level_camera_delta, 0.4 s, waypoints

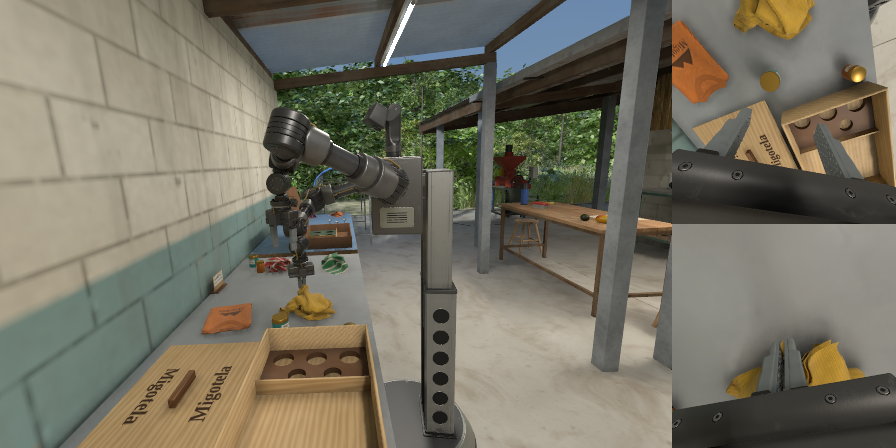R -178 551 1326, 0 100 0, 96 0 27, 4. L -188 264 1033, 0 100 1, 81 1 -58, 75. Base. Camera 602, -1 19 98, 100 5 0

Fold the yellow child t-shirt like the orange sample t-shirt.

R494424506500500500496 L500500500 B500500500
